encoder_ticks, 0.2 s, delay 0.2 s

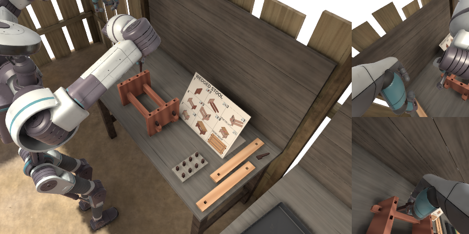R joints 125 -1 -117 96 78 -88 105, 637 148 277, -9 -30 -95, 96 -26 -1, 0, tips 21 45 153, 24 71 155, 9 56 79. L joints 102 79 -63 114 92 -74 14, 605 381 505, 2 -4 -100, -92 39 -3, 19, tips 24 -31 133, 26 -86 135, 8 -54 93. Torso joints 531. Base. Camera 49 -942 1323, 38 48 -79, 78 -62 0
3470,2035,717,3140,2933,1042,3241,0,21,45,153,24,71,155,9,56,79,3205,2945,1333,3350,3096,1209,2212,19,24,-31,133,26,-86,135,8,-54,93,531,0,0,2048

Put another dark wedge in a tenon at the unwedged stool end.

3353,1982,764,3091,2765,961,3165,0,24,66,146,28,49,147,9,56,79,3216,2939,1336,3325,3105,1173,2162,19,24,-30,133,26,-86,135,8,-54,92,531,0,0,2048
